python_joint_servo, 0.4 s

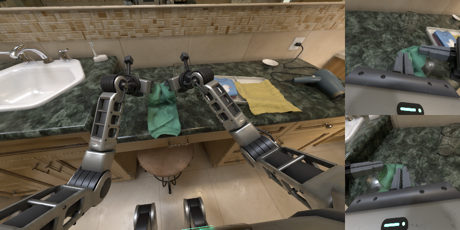R joints 38 13 -30 92 -146 59 1, 610 -37 114, 69 51 -51, 57 -82 -5, 4. L joints 30 -3 -14 96 -160 68 -9, 603 41 116, 73 -46 -51, -50 -87 6, 3. Torso joints 316. Base. Head -6 48. Camera 118 -8 432, 67 -7 -74, -10 -99 0
right.servo_j([0.670, 0.233, -0.522, 1.614, -2.543, 1.034, 0.025])
right.gripper.move(0.004)
left.servo_j([0.526, -0.049, -0.239, 1.683, -2.797, 1.190, -0.161])
left.gripper.move(0.003)
torso.move(0.316)
base.move(0.000, 0.000, 0.000)
head.move(-0.104, 0.836)

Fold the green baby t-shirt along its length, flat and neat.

right.servo_j([0.663, 0.232, -0.526, 1.602, -2.547, 1.010, 0.015])
right.gripper.move(0.006)
left.servo_j([0.528, -0.011, -0.275, 1.674, -2.778, 1.152, -0.130])
left.gripper.move(0.006)
